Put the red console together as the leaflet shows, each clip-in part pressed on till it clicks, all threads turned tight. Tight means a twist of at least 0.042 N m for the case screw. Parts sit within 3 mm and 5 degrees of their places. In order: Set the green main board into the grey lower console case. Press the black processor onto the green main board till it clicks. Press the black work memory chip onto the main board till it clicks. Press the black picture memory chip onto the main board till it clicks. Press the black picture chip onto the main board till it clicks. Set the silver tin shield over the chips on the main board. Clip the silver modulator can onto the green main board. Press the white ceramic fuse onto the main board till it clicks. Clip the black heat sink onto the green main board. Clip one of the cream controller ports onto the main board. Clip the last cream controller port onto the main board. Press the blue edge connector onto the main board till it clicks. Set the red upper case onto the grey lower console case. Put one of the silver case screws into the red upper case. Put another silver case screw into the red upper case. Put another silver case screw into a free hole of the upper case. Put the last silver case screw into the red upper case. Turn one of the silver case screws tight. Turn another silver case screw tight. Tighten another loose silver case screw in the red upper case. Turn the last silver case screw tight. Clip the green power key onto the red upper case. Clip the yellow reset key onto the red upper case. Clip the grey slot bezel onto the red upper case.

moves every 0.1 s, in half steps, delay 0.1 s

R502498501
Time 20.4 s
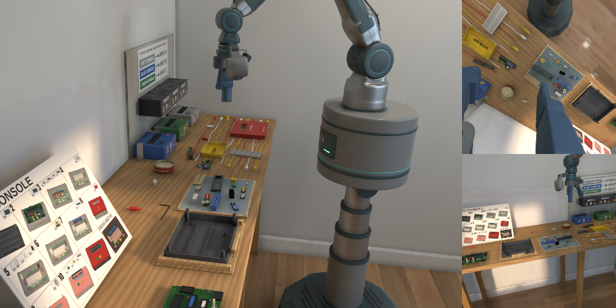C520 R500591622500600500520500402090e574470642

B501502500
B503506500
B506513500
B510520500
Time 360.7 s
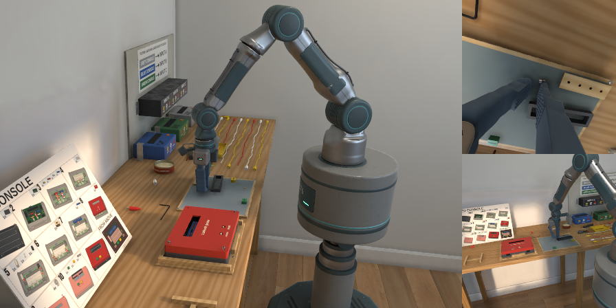C520 R483663600500600501517499599016e543526618

R499498488
R501498489498502499500
R500498491498504499500
R499498493499512502500
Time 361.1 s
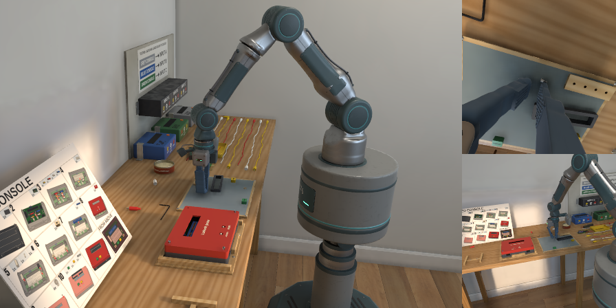C520 R482663597500600500517500598016e542526617

R499498493499522502500
R499498493500530500500
R499498493500536500500
R498498490500538500500
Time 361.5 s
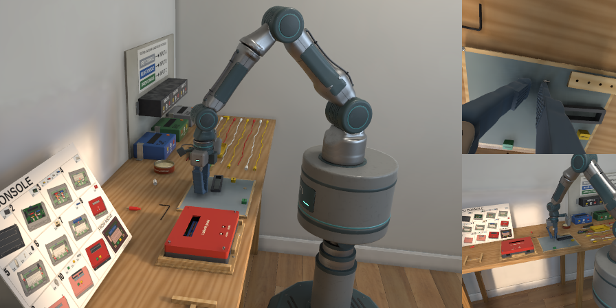C520 R482663596500600500534500594016e542527616

R498498490500538500500
R495498491500538500500
R496498494500538500500
R494498493499538502500
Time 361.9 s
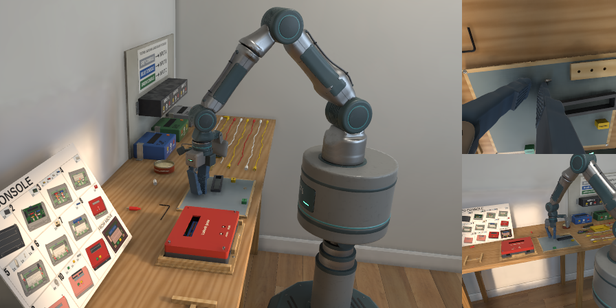C520 R481663594500600500559500581016e542527615

R494498493499538502500
R494498493500536500500
R495498496500532500500
R496498498500524500500
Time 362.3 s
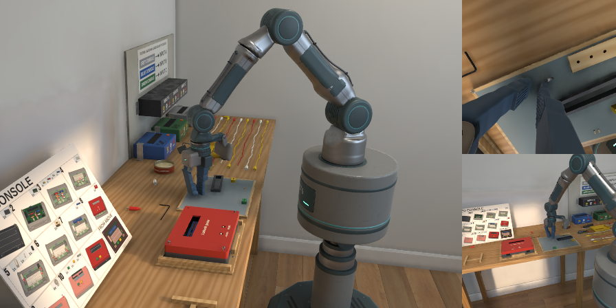C520 R480663592500600501579499562016e541528614

R498498499499514502500
R500498500499506502500
hold
hold
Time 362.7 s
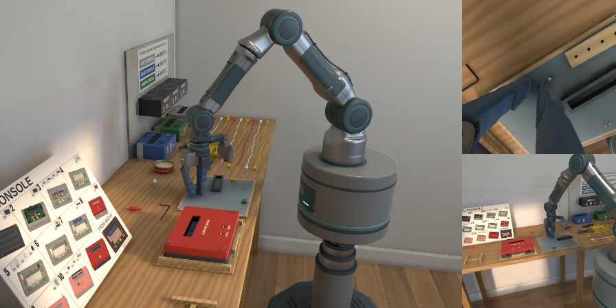C520 R479663592500600500584500554016e541528614

R502498501500500500500
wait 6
R502488505500504500504
R505482513500510500500
R506484525500518500500
R508494535500524500500
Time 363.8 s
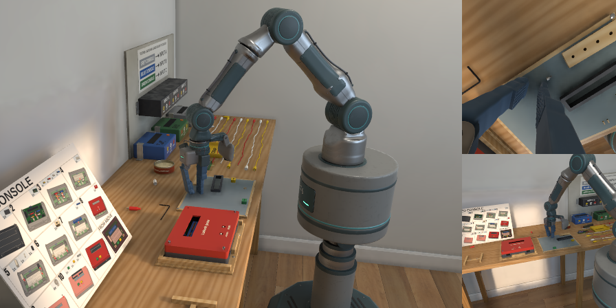C520 R479661594500600500587500550020e542527616

R506498534500524500500
R504500529500520500500
R504506515
R502512505500504500500
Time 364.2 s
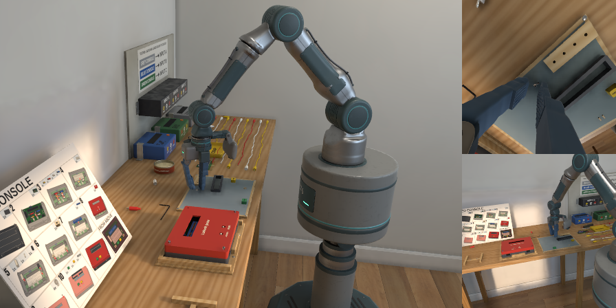C520 R480661600500600500593500536020e542526619

R502510501
hold
R500498500
R496498500
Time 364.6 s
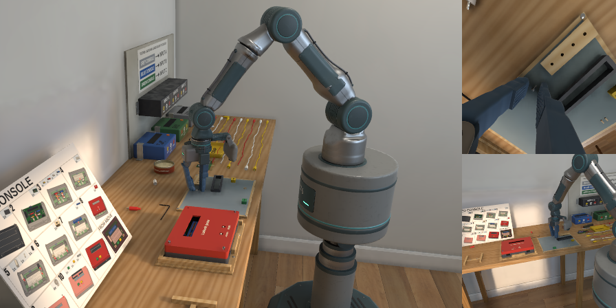C520 R480663600500600500594500535020e541527619

R494498499
R494498499
R494498499
R494498499
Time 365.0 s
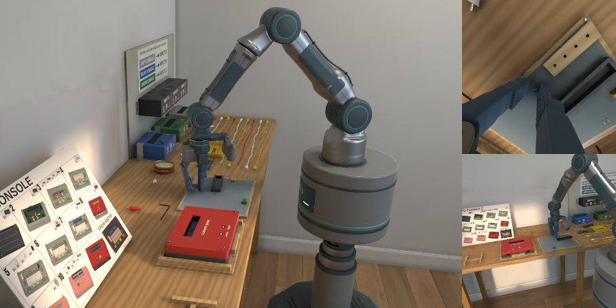C520 R479663600500600500594500535020e541527618

R494498499
R496498500
R496498500
R496498500
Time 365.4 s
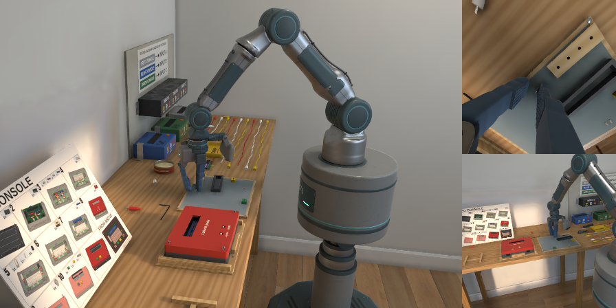C520 R477663600500600500594500535020e540528618

R494498499
R494498499
hold
R500498500
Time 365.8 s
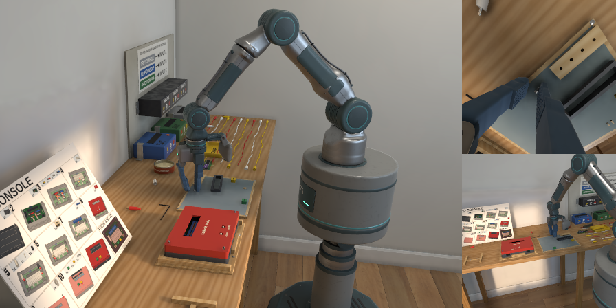C520 R476663599500600500594500535020e539529618

hold
hold
hold
hold
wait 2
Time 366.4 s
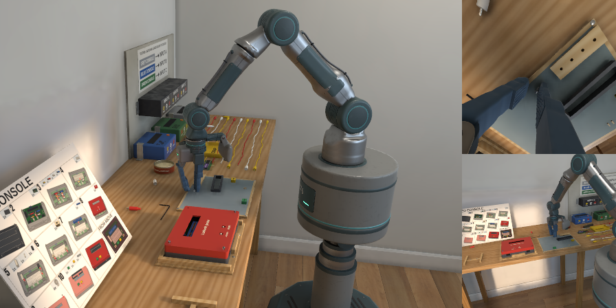C520 R476663599500600500594500535020e539529618

hold
hold
R500498500500510500494
R500498500500518500500
R500498500500524500500
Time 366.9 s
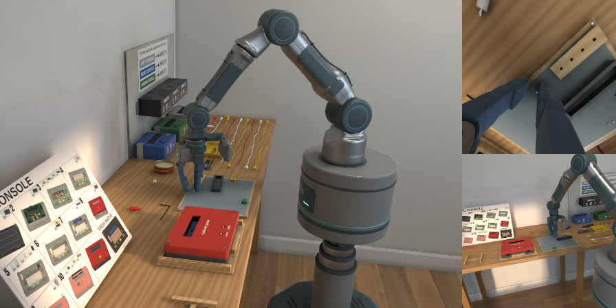C520 R476663599500600500595500531019e539529618

R500498500500524500500
R500498500500524500500
R497498501500524500500
R497498501499524502500
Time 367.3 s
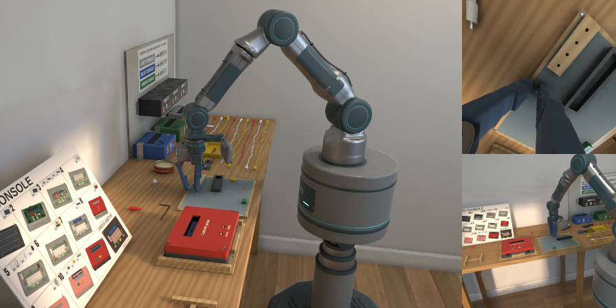C520 R475663599500600501599500514014e539529618

R499498502499522502500
R500498500500522500500
R500498500500524500500
R497498501500524500500
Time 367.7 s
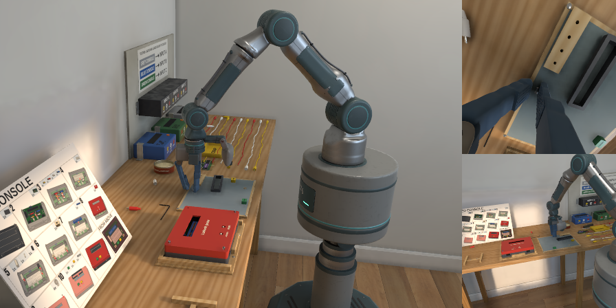C520 R475663599500600500600500497014e539529618

R497498501500524500500
R499498502500524500500
R499498502500524500500
R499498502500522500500
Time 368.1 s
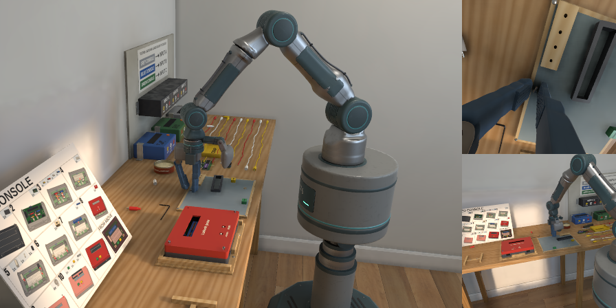C520 R474663599500600501598500479014e538530618

R499498502499522502500
R499498502499524502500
R499498502500524500500
R499498502500524500500
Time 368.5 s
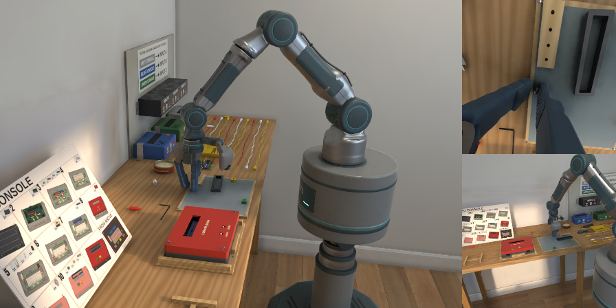C520 R474663599500600500593500462014e538530618

R499498502500522500500
hold
R502498501500504500500
hold
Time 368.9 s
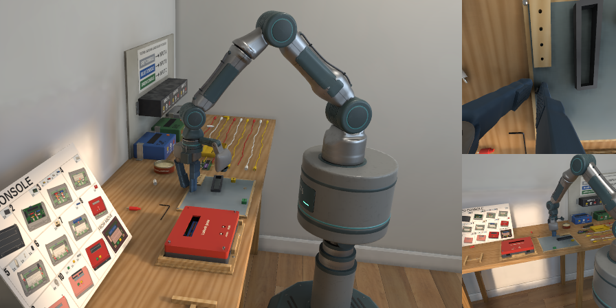C520 R473663600500600500587500451014e538530618

hold
hold
hold
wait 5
R500498500500510500500
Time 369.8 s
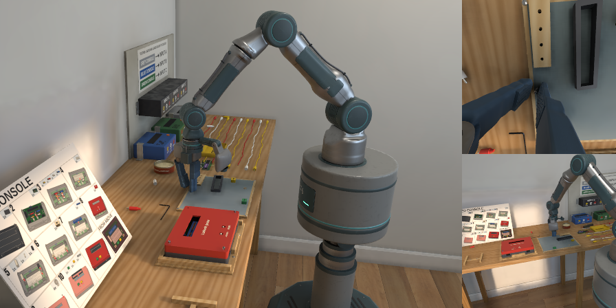C520 R473663600500600500587500451014e538530618

R499498502500520500500
R498498504500524500500
R498498504500524500500
R498498504500524500500
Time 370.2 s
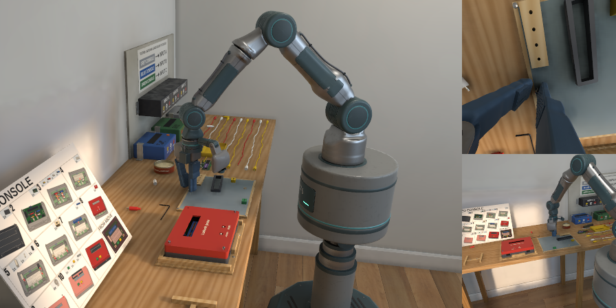C520 R473663600500600500578500438014e538530618

R498498504499524502500
R498498504499524502500
R498498504500522500500
hold
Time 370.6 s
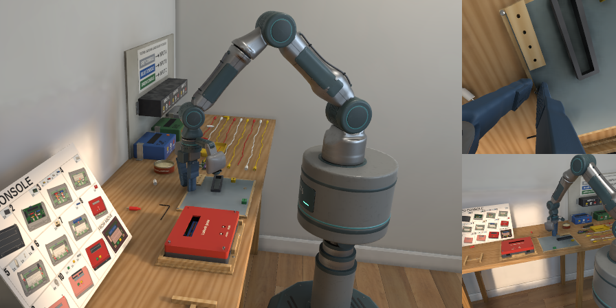C520 R472663600500600500566500425014e537530619

R502498501500504500500
hold
hold
hold
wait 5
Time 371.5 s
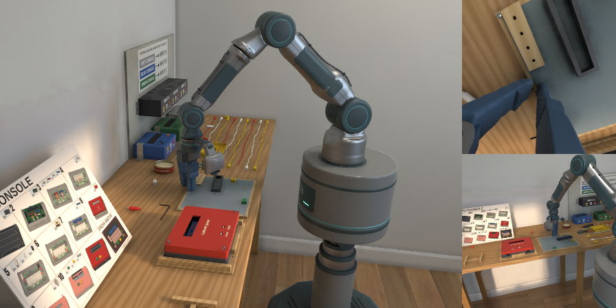C520 R472663600500600500565500424014e537530619

hold
R499498502
hold
R498498504
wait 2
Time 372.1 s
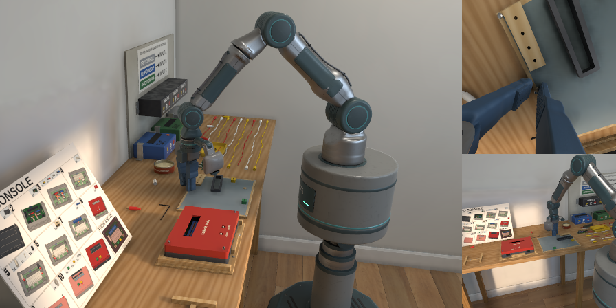C520 R472663601500600500565500424014e537531619

hold
R503496499
R505494498
R505490498
R503484499
R503482499
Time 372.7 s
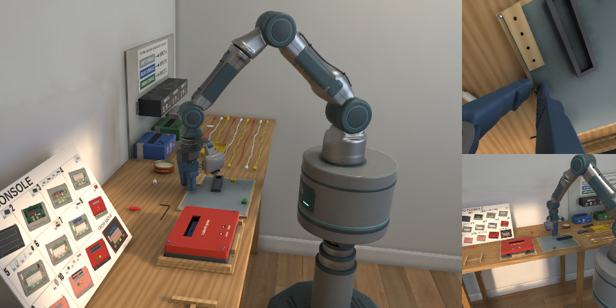C520 R472662600500600500565500424014e538530619

R502486501
hold
hold
hold
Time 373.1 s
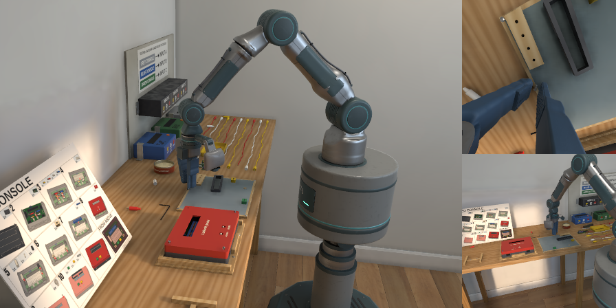C520 R472660600500600500565500424014e539529619

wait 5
R503492499496508498500
R503486499494516495500
R501484498489524490500
R501486498485530489500
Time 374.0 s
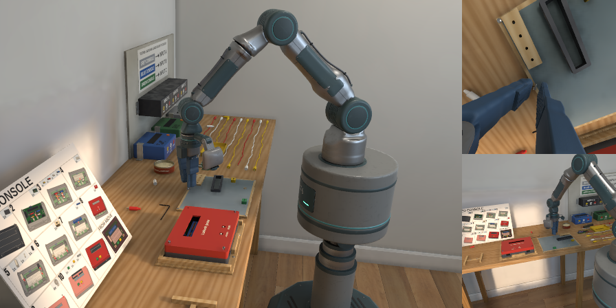C520 R472658600503600497559496419014e538529621

R503490499484532488500
R503490499484532488510
R503492499484534486500
R502492496486534487500
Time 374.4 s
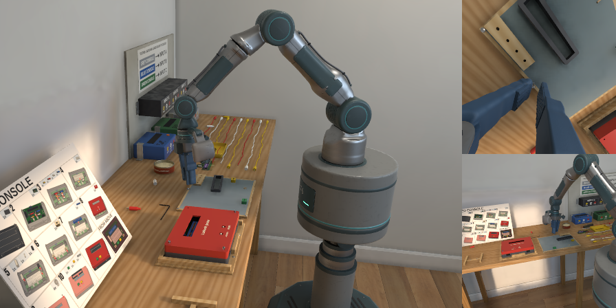C520 R472657600510598484538482409021e536530625

R502494496486532487500
R502492496484532486500
R501492498484532486500
R501492498486534487500
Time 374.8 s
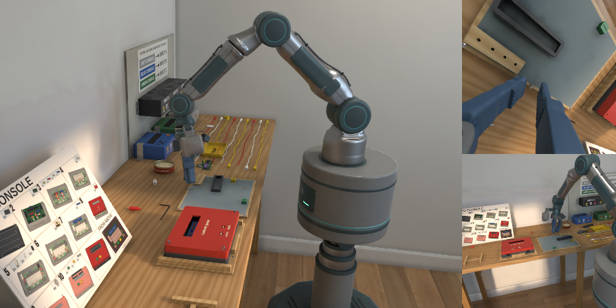C520 R472655599515595471512469406024e534531629

R502494496486534487500
R502494496486532487500
R501494498486532487500
R499494497486534487500
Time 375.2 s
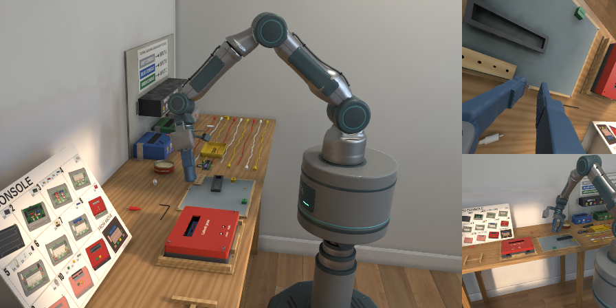C520 R472654598515590458486460409024e533532632

R499494497486534487500
R499494497486532487500
R501494498486532487500
R499494497486532487500
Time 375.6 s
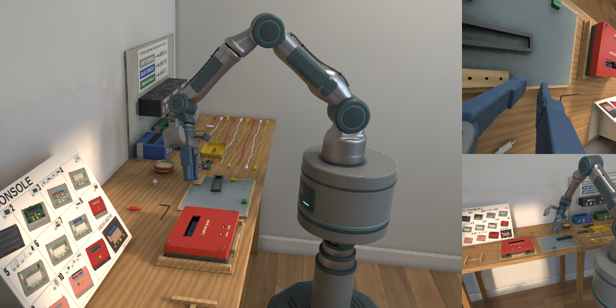C520 R471654598512584446461455420024e532533636

R499492497487534485500
R499492497487534485500
R499494497486532487500
R499494497488532488500
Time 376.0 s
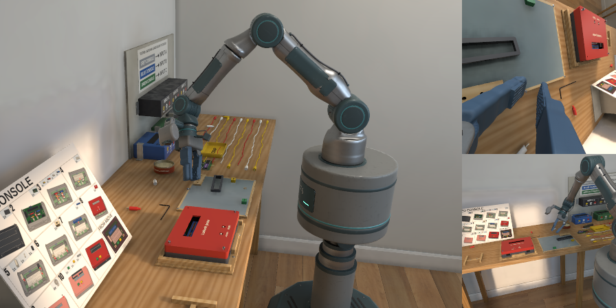C520 R471653597507577436438453437024e532533639

R499494497489534486500
R499494497487534485500
R498494499486532487500
R498496499486532487500
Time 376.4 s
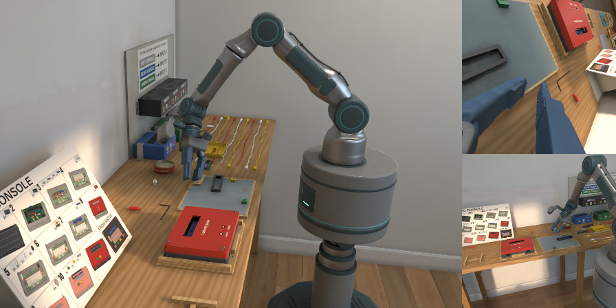C520 R470652597498570429420456459024e533533641

R499494497486534487500
R499496497486534487500
R498496499488532488500
R496496500488532488500
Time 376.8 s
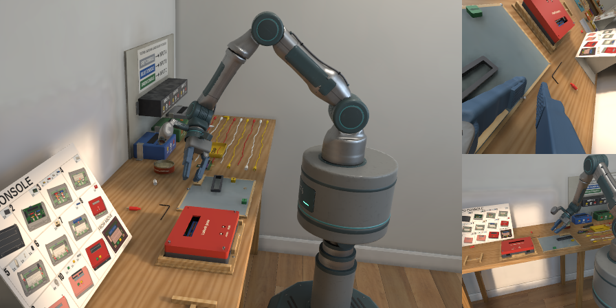C520 R469651597487564424409462484024e533532643

R496494498486534487500
R498496499487534485500
R498496499486532487500
R498496499488532488500
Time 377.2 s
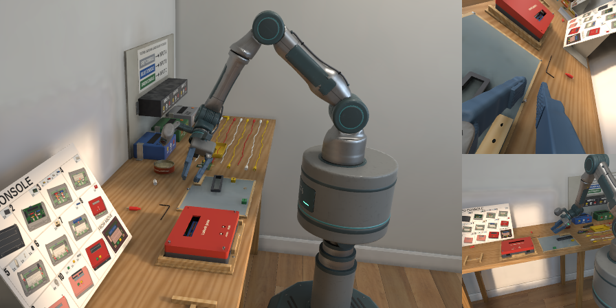C520 R468651597474559423405472510024e534531644

R498498499488534488500
R498498499488534488500
R497500501485534489500
R497500501485534489500
